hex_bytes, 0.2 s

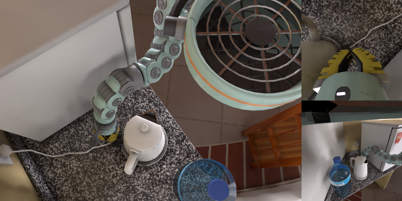R -155 931 135, -8 93 -36, -98 -1 20, 0. Camera 1034, 0 96 28, 100 0 0

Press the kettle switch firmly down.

7D3800864800800800FFF
